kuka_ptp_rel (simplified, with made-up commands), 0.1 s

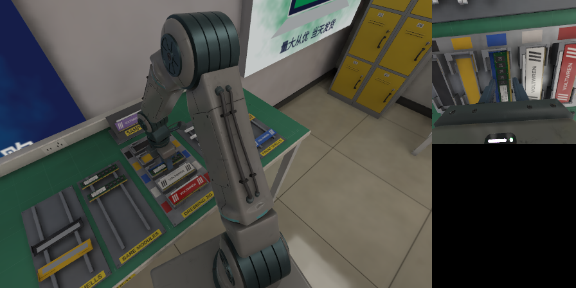R joints 3 31 15 118 -15 33 99, 494 73 29, 0 0 -100, -97 -24 0, 37. Torso joints 521. Base. Camera -6 115 674, 59 -29 -76, -44 -90 0

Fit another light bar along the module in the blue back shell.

PTP_REL {A1 1.58, A2 -0.94, A3 0.33, A4 -0.44, A5 0.62, A6 1.36, A7 -1.85}
